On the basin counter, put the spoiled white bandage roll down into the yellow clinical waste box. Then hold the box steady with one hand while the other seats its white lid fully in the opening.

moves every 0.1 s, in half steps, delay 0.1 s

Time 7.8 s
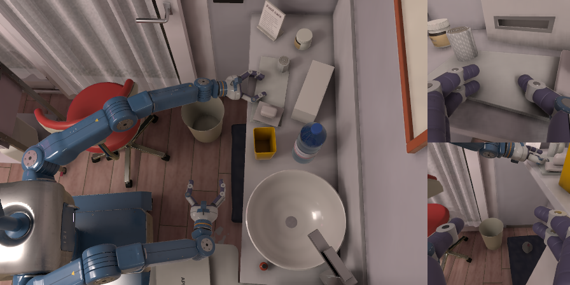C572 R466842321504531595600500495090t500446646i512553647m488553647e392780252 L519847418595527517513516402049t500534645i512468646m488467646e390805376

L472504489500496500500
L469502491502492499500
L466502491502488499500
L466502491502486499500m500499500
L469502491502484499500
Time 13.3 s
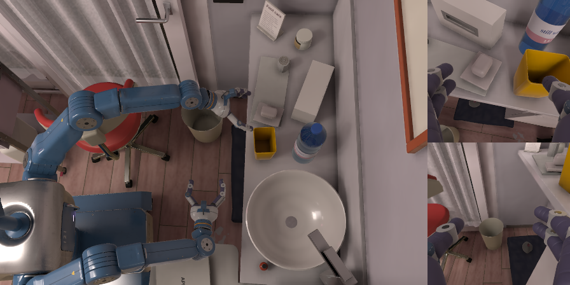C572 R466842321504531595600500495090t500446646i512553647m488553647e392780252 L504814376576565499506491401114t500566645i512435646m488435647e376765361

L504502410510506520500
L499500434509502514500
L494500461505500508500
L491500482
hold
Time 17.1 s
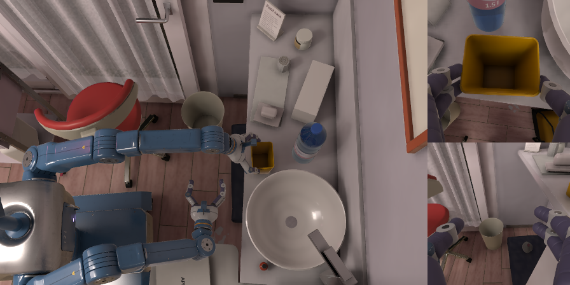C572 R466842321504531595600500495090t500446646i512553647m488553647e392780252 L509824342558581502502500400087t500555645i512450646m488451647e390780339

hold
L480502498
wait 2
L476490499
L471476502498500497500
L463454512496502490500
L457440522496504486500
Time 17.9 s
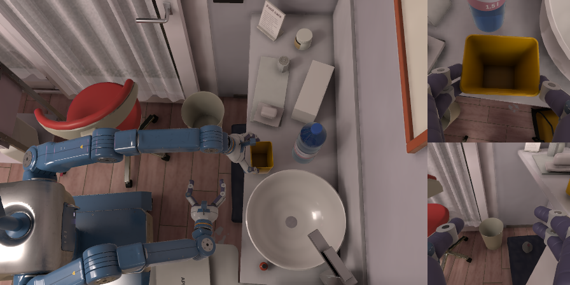C572 R466842321504531595600500495090t500446646i512553647m488553647e392780252 L508822342559581501502500400087t500555645i512450646m488451646e388777339

L463446550491500482500
L474458583485494476500
L484472605483490473500
L488478609485486472500
L492480607486484471500
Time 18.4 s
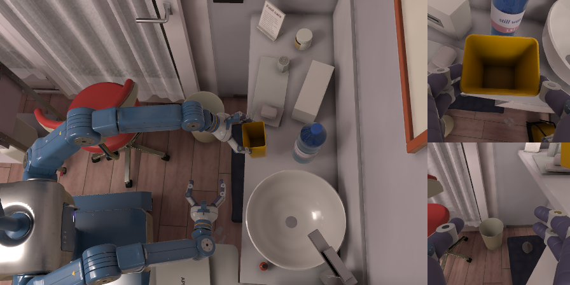C572 R466842321504531595600500495090t500446646i512553647m488553647e392780252 L502810358573569495504489401087t500555645i512450646m488451646e375761351

L493482606491480470500
L499488607496478472500
L502496605502476473500
L509502603506476472500
L514508600510474475500
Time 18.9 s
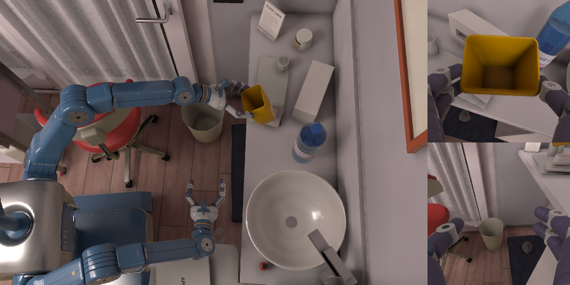C572 R466842321504531595600500495090t500446646i512553647m488553647e392780252 L503806387588547505517480404087t500554645i512450646m488451646e370762367

L514510579512478481500
L510508553512486485500
L506510539510488489500
L503512538510488489500
L506514546512486490500
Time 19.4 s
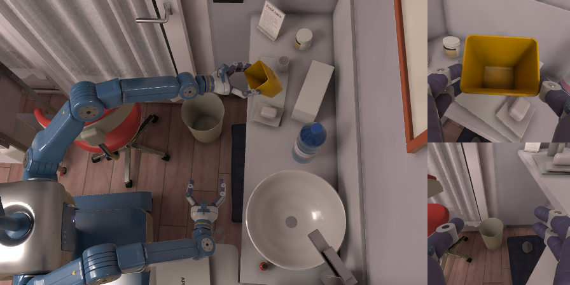C572 R466842321504531595600500495090t500446646i512553647m488553647e392780252 L508808407592531524529484406087t500554645i512450646m488451646e374769372

L513516562518482487500
L520518573523482481500
L519522571526486477500
L511520562523490476500
L503512546520494480500
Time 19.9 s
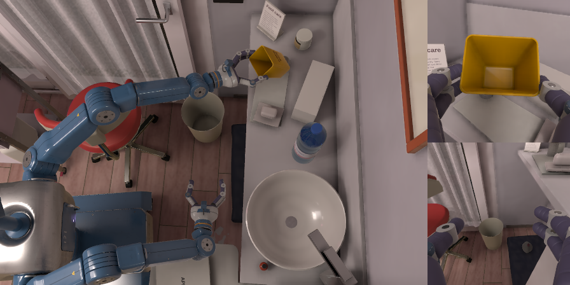C572 R466842321504531595600500495090t500446646i512553647m488553647e392780252 L515813425591509540541496409087t500554645i512450646m488451646e385787374

L496504524515498486500
L490500511
hold
hold
L486504497
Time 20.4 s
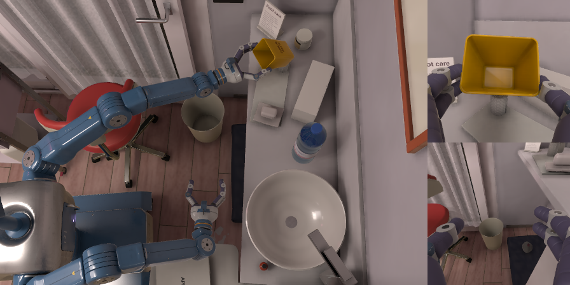C572 R466842321504531595600500495090t500446646i512553647m488553647e392780252 L517814430591499542542500409087t500554645i512450646m488451646e387794375

L487510499
L490516499502500499500
L489518502
L487516499
L485508498
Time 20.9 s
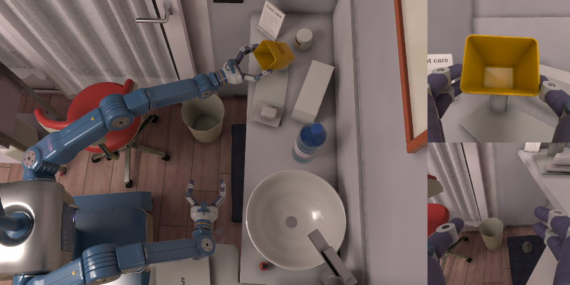C572 R466842321504531595600500495090t500446646i512553647m488553647e392780252 L518818430591498541541500409087t500554645i512450646m488451646e388798375

L483504496
L482504497
hold
hold
L481496496
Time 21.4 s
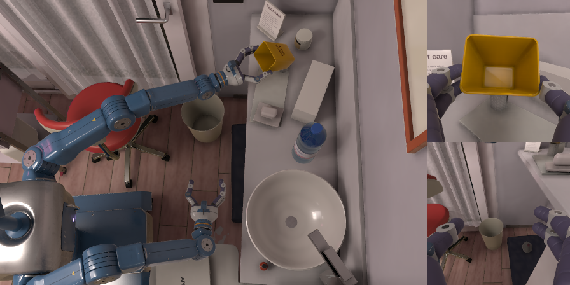C572 R466842321504531595600500495090t500446646i512553647m488553647e392780252 L518820430591498541541500409087t500554645i512450646m488451646e389800375

L478496495
L476496496
L475494494
L471496492
L470496490
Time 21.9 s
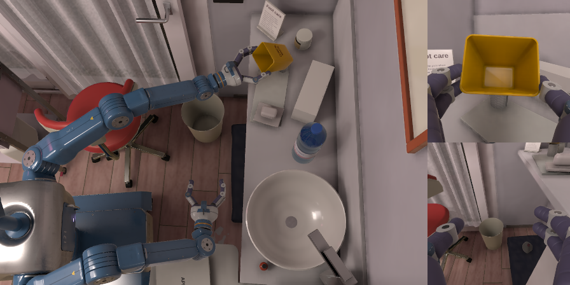C572 R466842321504531595600500495090t500446646i512553647m488553647e392780252 L516820429591498541541500409087t500554645i512450646m488451646e388796375

L471500492
L471502492
L472502494
L474502493
L473504491
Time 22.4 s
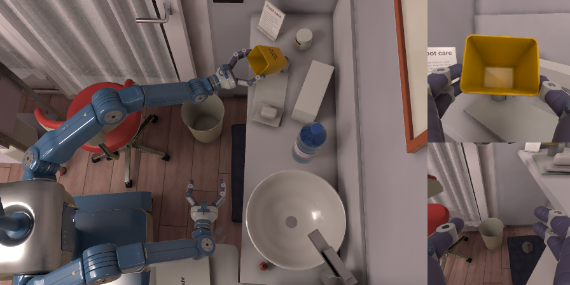C572 R466842321504531595600500495090t500446646i512553647m488553647e392780252 L511821427591498541541500409087t500554645i512450646m488451646e384789377

L474502493
L474500493
L474498493
L474498493
L476498492
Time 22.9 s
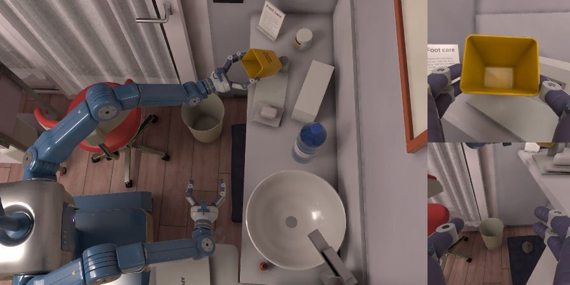C572 R466842321504531595600500495090t500446646i512553647m488553647e392780252 L506822425591498541541500409087t500554645i512450646m488451646e381784378

L479498492
L481496496
L485496498
L487496499
hold
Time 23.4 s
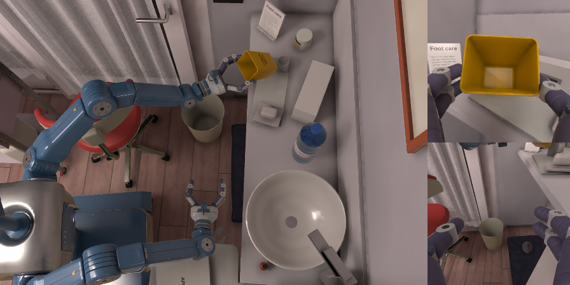C572 R466842321504531595600500495090t500446646i512553647m488553647e392780252 L502822423591498541541500409087t500554645i512450646m488451646e378781379

hold
hold
L503492505501500497500
L511484510
L523478514502498496500
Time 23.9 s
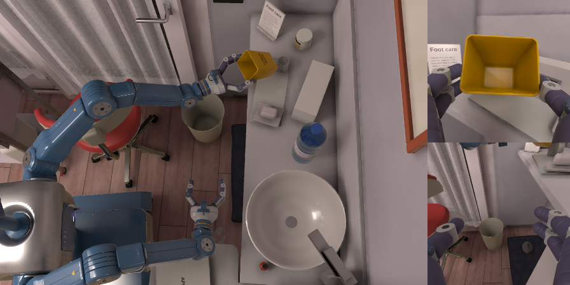C572 R466842321504531595600500495090t500446646i512553647m488553647e392780252 L503822423591497541541500409087t500554645i512450646m488451646e378781379

L531474519502498496500
L533478519502500496500
L530486517
L527494516
L523498514
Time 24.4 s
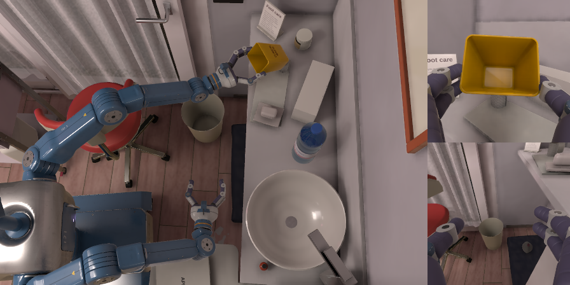C572 R466842321504531595600500495090t500446646i512553647m488553647e392780252 L513817428591495541541500409087t500554645i512450646m488451646e384789376

L511502510
L498506504
L488508500
L483510496
L482510497
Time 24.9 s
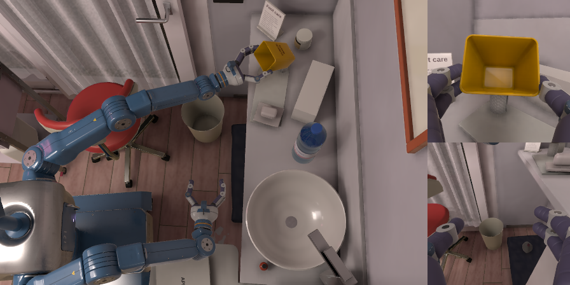C572 R466842321504531595600500495090t500446646i512553647m488553647e392780252 L518820430591495541541500409087t500554645i512450646m488451646e389800375

L482508497
L482504497
hold
hold
L479496497
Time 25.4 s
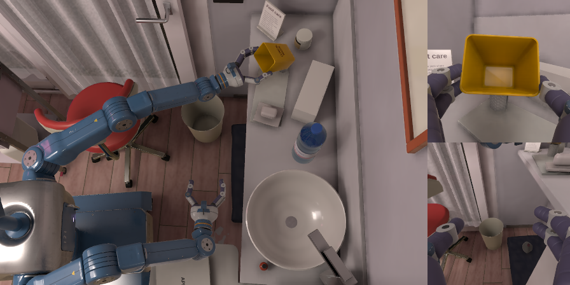C572 R466842321504531595600500495090t500446646i512553647m488553647e392780252 L518822430591494541541500409087t500554645i512450646m488451646e390802374

L476496496
L472494494
L474494493
L474494493
L475496494
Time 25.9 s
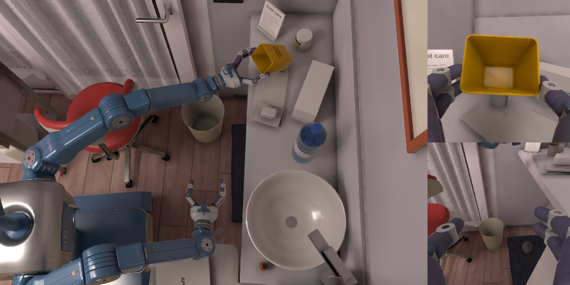C572 R466842321504531595600500495090t500446646i512553647m488553647e392780252 L516822429591494541541500409087t500554645i512450646m488451646e388797375

L478496495
L482498497
L486498500
hold
hold
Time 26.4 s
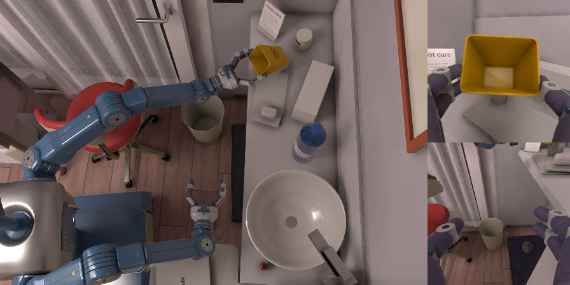C572 R466842321504531595600500495090t500446646i512553647m488553647e392780252 L513822428591494541541500409087t500554645i512450646m488451646e386793376

L490496499
hold
L490494499
L490490499
L490482499
L489478502
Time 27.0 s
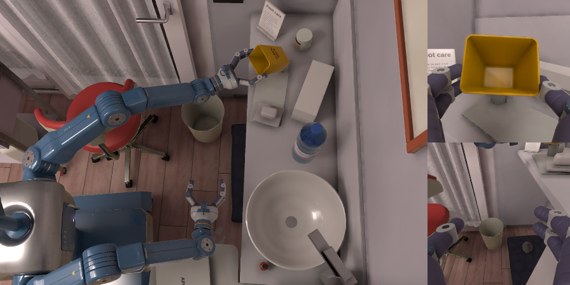C572 R466842321504531595600500495090t500446646i512553647m488553647e392780252 L513821428591494541541500409087t500554645i512450646m488451646e386793376

L489478505
L483484518500498500500
L476492534499498503500
L469500553500496504500
L462504564500496504500
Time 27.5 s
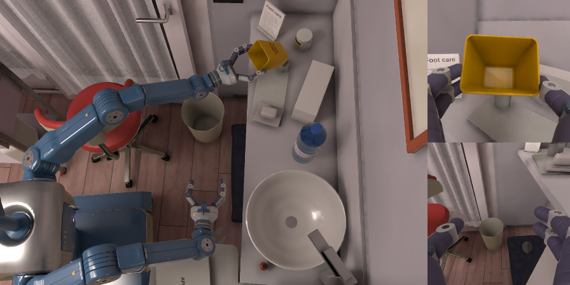C572 R466842321504531595600500495090t500446646i512553647m488553647e392780252 L512818431591495542542500409087t500554645i512450646m488451646e385791378

L460508568499496506500
L460510568499494506500
L466518555
L472528539501498502500
L481540522
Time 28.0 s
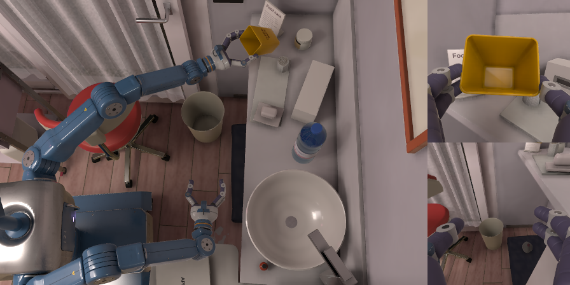C572 R466842321504531595600500495090t500446646i512553647m488553647e392780252 L505821449589499545545501411087t500554645i512450646m488451646e382796385

L486542504500498500500
L488536496
L487522494
L486516492
L484508493
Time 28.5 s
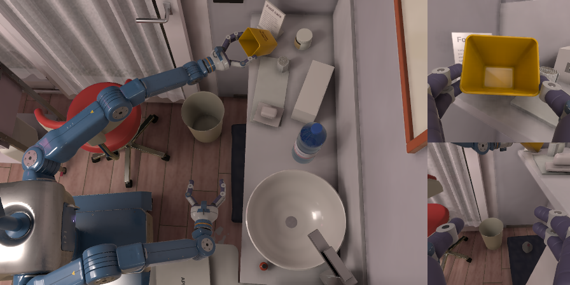C572 R466842321504531595600500495090t500446646i512553647m488553647e392780252 L505832453589500545545502411087t500554645i512450646m488451646e384805386

L483504492
hold
L484494493
hold
hold
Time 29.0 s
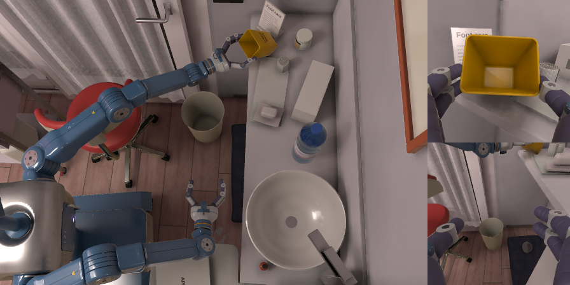C572 R466842321504531595600500495090t500446646i512553647m488553647e392780252 L505834453589500546546502411087t500554645i512450646m488451646e384807385

hold
hold
hold
L483494492
hold
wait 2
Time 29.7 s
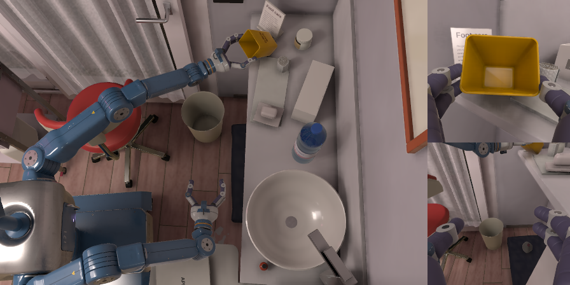C572 R466842321504531595600500495090t500446646i512553647m488553647e392780252 L505834452589500546546502411087t500554645i512450646m488451646e384807385

L481494493
L479496489
L477494486499500503500
L474492481499502503500
L472492478498504504500
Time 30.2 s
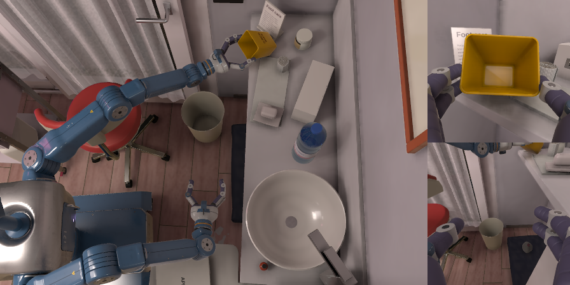C572 R466842321504531595600500495090t500446646i512553647m488553647e392780252 L504834451589501546546502411087t500554645i512450646m488451646e383803386

L471492476497504507500
L471492476497504507500
L472492478497504507500
L472492478497504507500
L472492478499504506500
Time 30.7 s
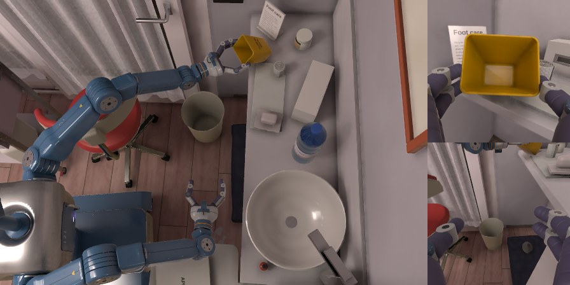C572 R466842321504531595600500496090t500446646i512553647m488553647e392780252 L499833445590506543543502410087t500554645i512450646m488451647e377792388

L474492478499504506500
L477494482
L483494487498502504500
L487496491
L491496496
